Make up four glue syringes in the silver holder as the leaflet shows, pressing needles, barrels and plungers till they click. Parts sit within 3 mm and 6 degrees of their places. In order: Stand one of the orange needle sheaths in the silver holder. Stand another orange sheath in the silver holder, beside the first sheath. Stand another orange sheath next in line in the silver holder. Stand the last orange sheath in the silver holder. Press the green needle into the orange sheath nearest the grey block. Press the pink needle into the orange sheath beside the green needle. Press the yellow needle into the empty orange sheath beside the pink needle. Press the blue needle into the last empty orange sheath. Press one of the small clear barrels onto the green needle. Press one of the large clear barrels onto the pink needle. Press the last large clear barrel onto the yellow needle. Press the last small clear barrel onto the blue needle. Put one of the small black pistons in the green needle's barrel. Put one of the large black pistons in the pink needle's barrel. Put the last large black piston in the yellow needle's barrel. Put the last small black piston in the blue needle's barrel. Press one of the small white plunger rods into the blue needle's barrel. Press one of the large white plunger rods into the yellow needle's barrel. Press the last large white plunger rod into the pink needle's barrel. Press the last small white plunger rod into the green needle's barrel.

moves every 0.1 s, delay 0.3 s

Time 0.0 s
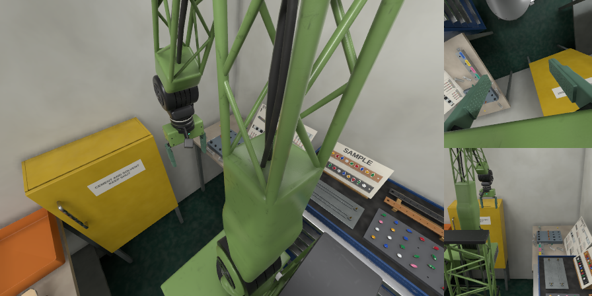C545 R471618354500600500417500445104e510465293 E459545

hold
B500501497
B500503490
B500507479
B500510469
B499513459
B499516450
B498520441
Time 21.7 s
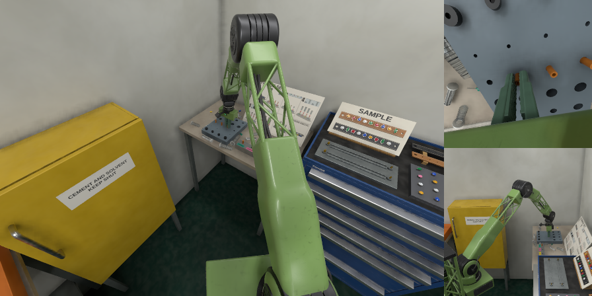C544 R509681481500600500421500562008e522535401 E495544

R503480496
R507484490
R516490478
R524492466
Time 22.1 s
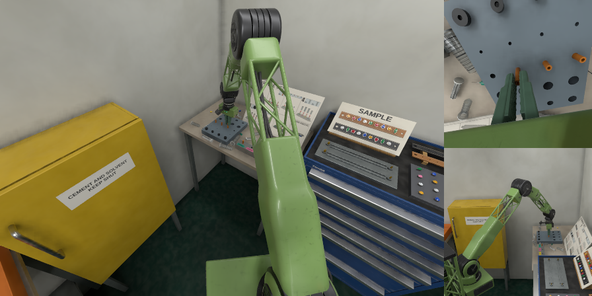C544 R510674481500600501421500562008e523530397 E495544

R529493459
R530495457
R531496455
R530495455499499500500
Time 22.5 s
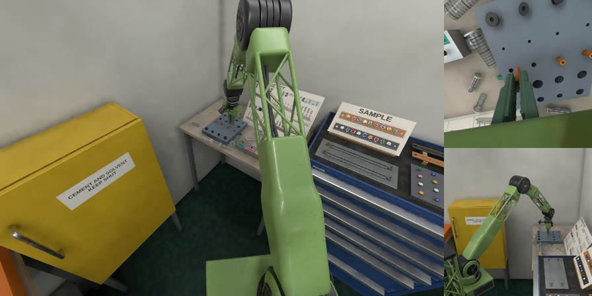C544 R519669468500600501421499562008e529520390 E495544

R530495456
R531495457
R528496461
R523498467
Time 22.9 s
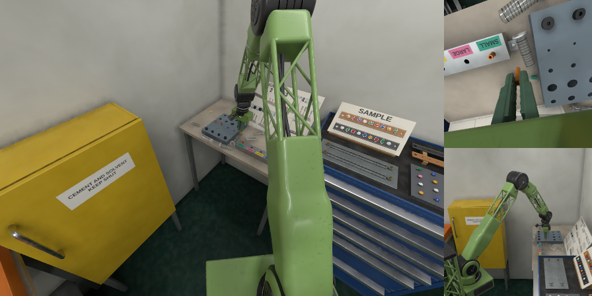C544 R532667449500600501421499561008e536510380 E495544

R515503478
R508505488
R503506496
R501504499
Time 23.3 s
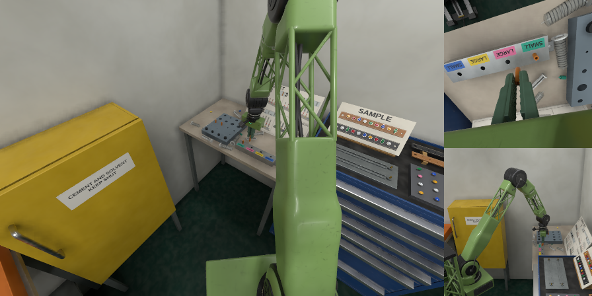C544 R541666435500600500421499561008e543505374 E495544

R500502500
hold
hold
hold
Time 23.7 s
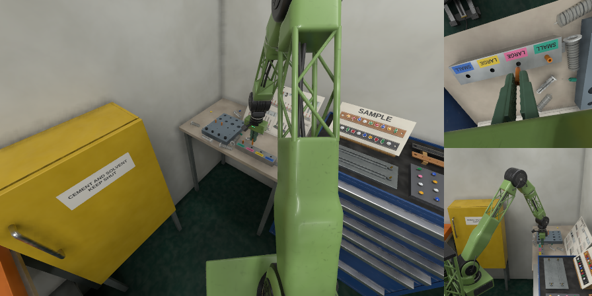C544 R542668433500600500421500561008e543505375 E495544

R500506500
R500512501
R499515501
R499513500
R500513500
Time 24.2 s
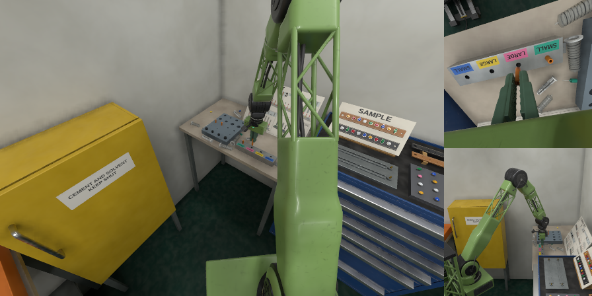C544 R542672434500600500421500561008e543507376 E495544

R500514500
R500515500
R500514500
R500508500
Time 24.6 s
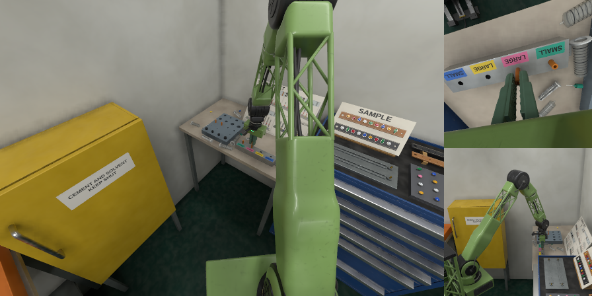C544 R542677433500600500421500561008e543510381 E495544

hold
R500500500
hold
hold
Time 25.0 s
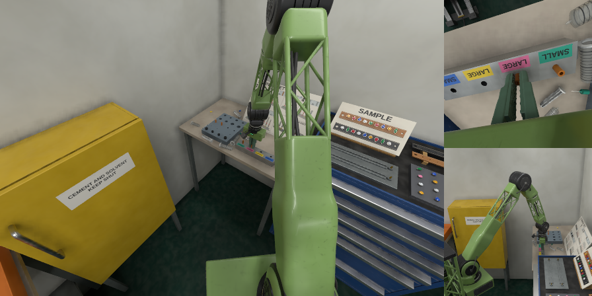C544 R542680434500600500421500561008e543513383 E495544

hold
R500500500500500500510
R500500500500500500509
hold
hold
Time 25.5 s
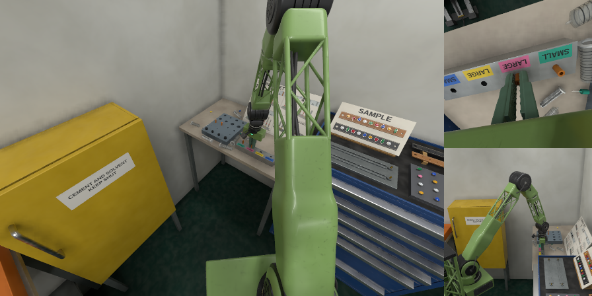C544 R542680433500600500421500561008e543513383 E495544

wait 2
R500493500
R499486501
R497479504500501500500
R492478510500503500510
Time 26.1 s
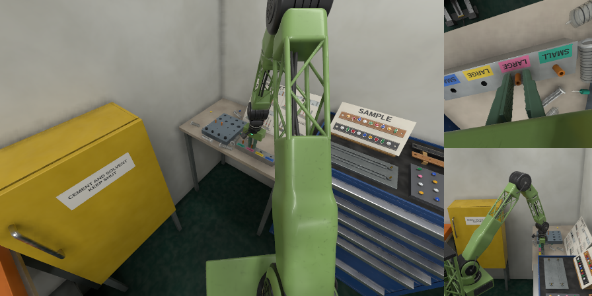C544 R542680433500600500421500561017e543512382 E495544

R483483521500506500500
R474490532500509500500
R469496540500511500500
R468497542500512500500
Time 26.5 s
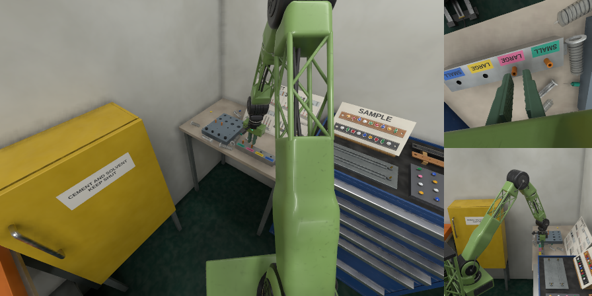C544 R540672437500600500423500563023e540509379 E495544

R467498542500512500500
R466498542500512500500
R467497543501512500500
R467497543501511500500
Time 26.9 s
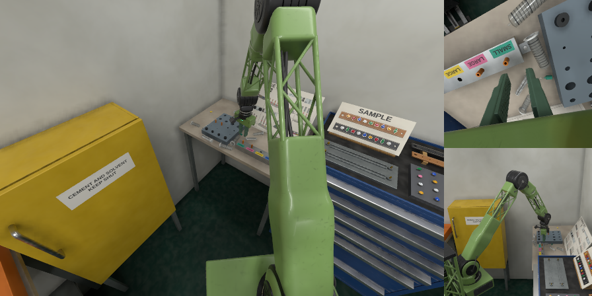C544 R527669453500600500434500575027e532515385 E495544

R467497542500511500500
R467498542500512501500
R470500538501511501500
R475502532501509500500
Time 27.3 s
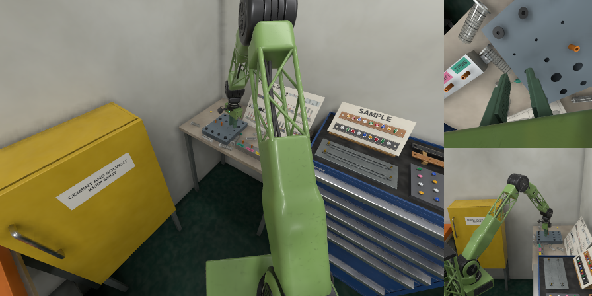C544 R511668474501600499450501586027e523524392 E495544

R483506521501505500500
R492511511501503500500
R498510504
R499508501
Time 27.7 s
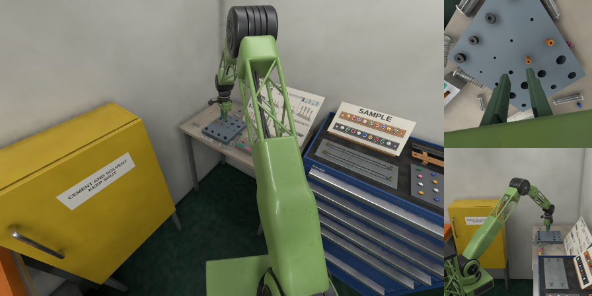C544 R501668487500600500461501592027e518534399 E495544

R500504500
hold
hold
R500505500500500500492
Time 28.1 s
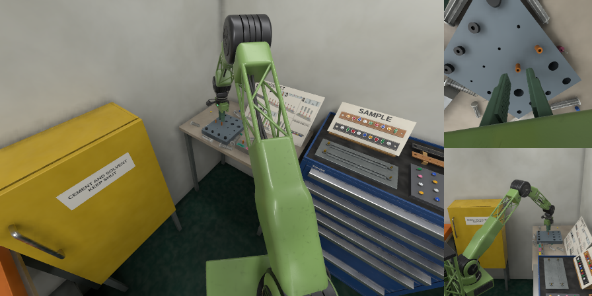C544 R499672489500600500463500593027e517536400 E495544

R500511500
R500516500
R500516500
R500514500
R500512500
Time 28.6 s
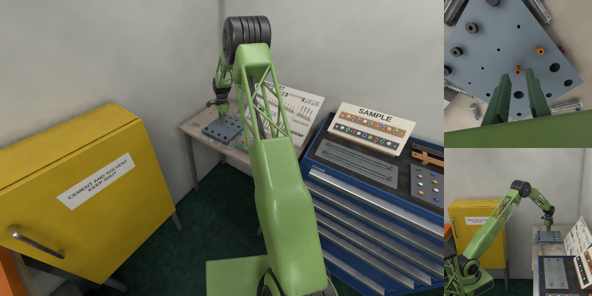C544 R499676489500600500463500593019e516538402 E495544

R500507500
R500504500
hold
R500500500500500501481
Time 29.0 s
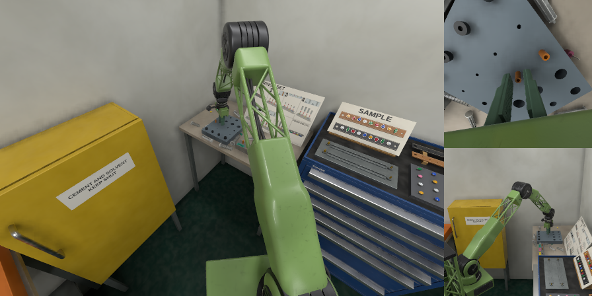C544 R499681489500600500463500593019e516541404 E495544

hold
R500500501500500500500
hold
hold
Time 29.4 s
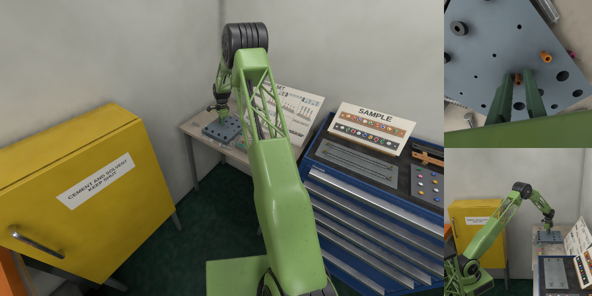C544 R499682488500600500463500593016e516541404 E495544

hold
hold
hold
R500495500
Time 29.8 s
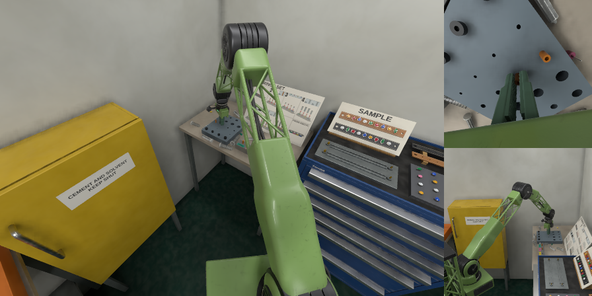C544 R499682489500600500463500593008e516541404 E495544

R500489500
R500482499
R501478499
R504478496
R508479491
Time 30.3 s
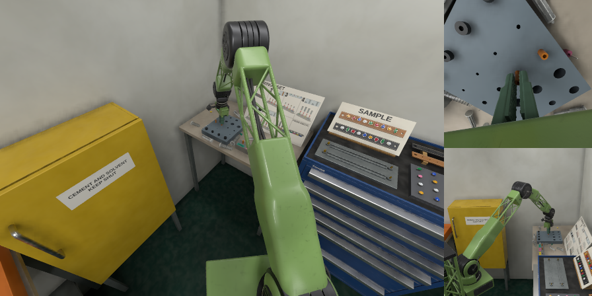C544 R499676488500600500463500593008e517538402 E495544

R517481479
R527481469
R534484462
R535488458
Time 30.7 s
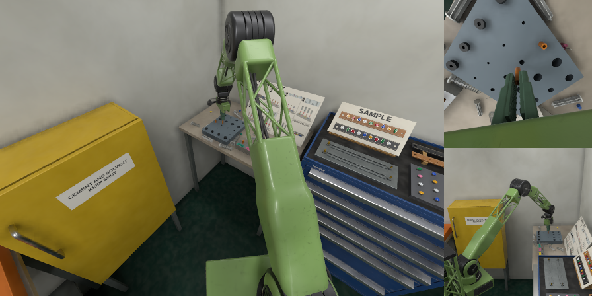C544 R505667482500600501463499593008e519530397 E495544

R536492457
R537494457499499500500
R537496458
R537497458
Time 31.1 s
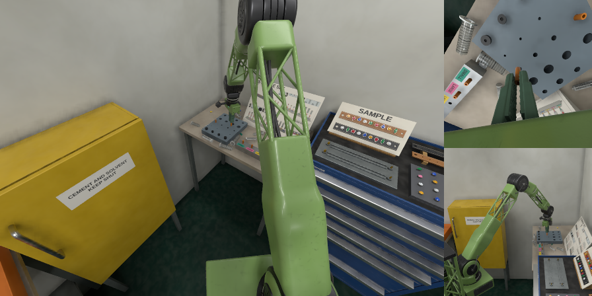C544 R518663467500600501463499593008e528517386 E495544

R537497457
R537499457
R537500457499500499500
R536503458
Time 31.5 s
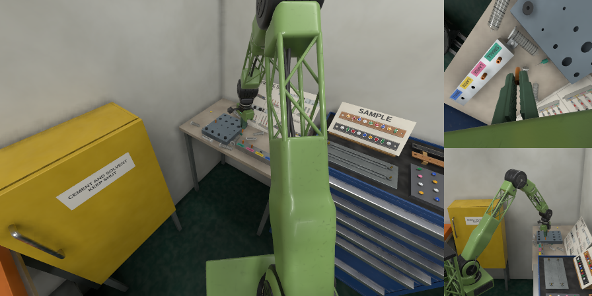C544 R535661446499600501462499592008e538507377 E495544

R533508462
R529513467
R519514478
R510512488
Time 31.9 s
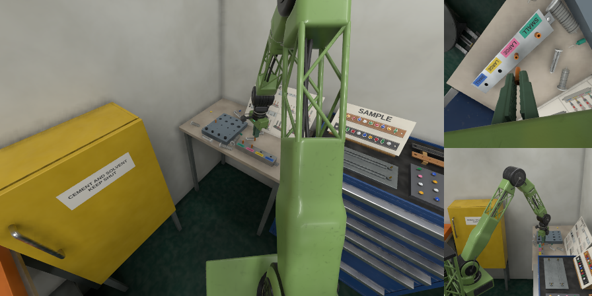C544 R550664429500600500462500592008e547501370 E495544

R504509496
R501505499
hold
hold
